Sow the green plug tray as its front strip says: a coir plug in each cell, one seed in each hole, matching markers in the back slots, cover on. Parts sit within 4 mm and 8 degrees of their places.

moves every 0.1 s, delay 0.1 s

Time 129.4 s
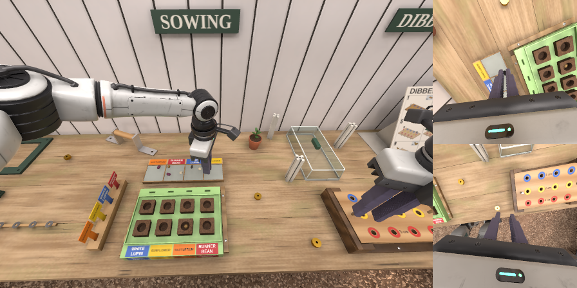C546 R581600290500600500596500473027e636540239 L487629334500600501480501402008e423537303 E500546

L467500451499491500500e461486488
L467501451499491501500e463488486
L468501450499492501500e465492485
L468501450499492500500e464495482
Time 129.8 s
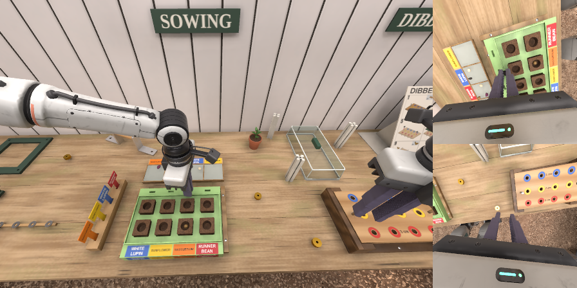C546 R581600290500600500596500473027e636540239 L473629313500600501492501400008e406532297 E500546

L469501452499492500500e466496481
L473505460499493501500
L480508471499495501500
L489509484
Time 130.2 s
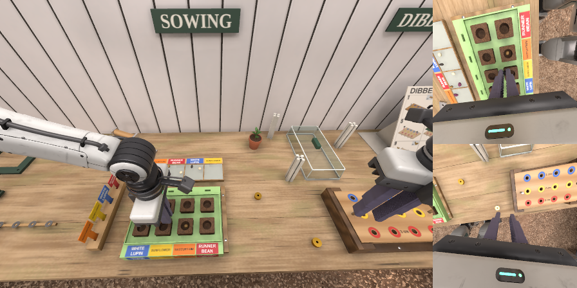C546 R581599290500600500596500473027e636540239 L463630297500600501502501400008e395531291 E500546

L497507494499499500500
L500504499
hold
hold
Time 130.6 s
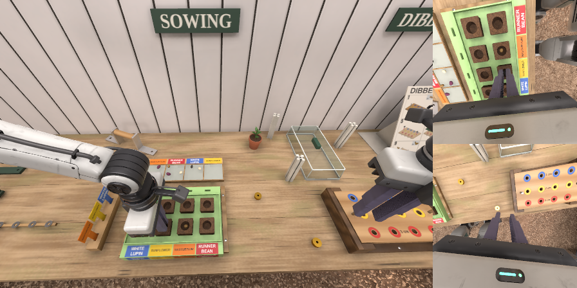C546 R581600290500600500596500473027e636540239 L461632294500600500504500400008e393533289 E500546

hold
hold
L500500501500500500516
hold
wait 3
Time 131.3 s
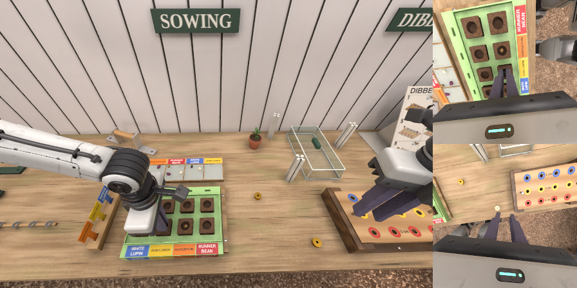C546 R581600290500600500596500473027e636540239 L461632294500600500504500400013e393533289 E500546

hold
L501496502
L503490506
L507489519
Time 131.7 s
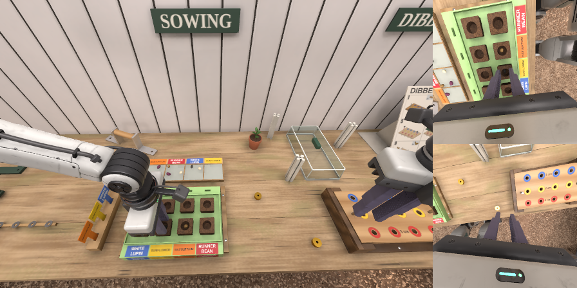C546 R581599290500600500596500473027e636540239 L461632295500600500504500400024e393532289 E500546

L513494537
L519499550500500500503e526499516
L521500554
L521500555500500500504
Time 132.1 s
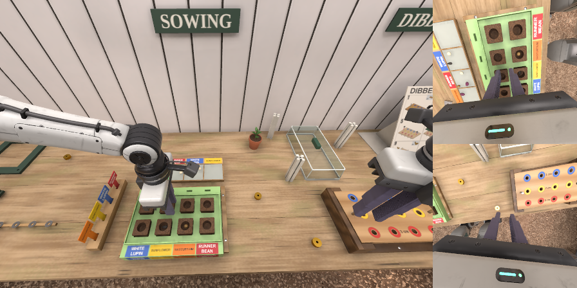C546 R581599290500600500596500473027e636540239 L466629309500600500504500400024e399531293 E500546

L520500555
L520500555501500500505
L521500555e537511513
L518505549e538511511
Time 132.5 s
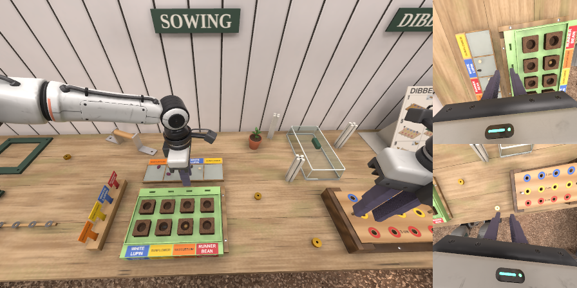C546 R581600290500600500596500473027e636540239 L475629333500600499504499400029e413535300 E500546

L514514539
L509519526
L504517511
L500511503
